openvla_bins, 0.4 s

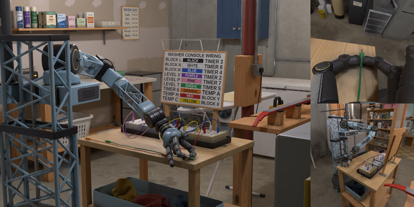R 161 249 2134, 59 65 -49, -63 -1 -77, 4, tips 0 -16 158, 30 112 167, 0 11 161, -30 112 167. Base. Camera 607, -1 -99 -16

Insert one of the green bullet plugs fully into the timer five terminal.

126 98 125 128 128 128 0 128 121 134 128 120 133 128 138 138 128 120 133 128 128 128
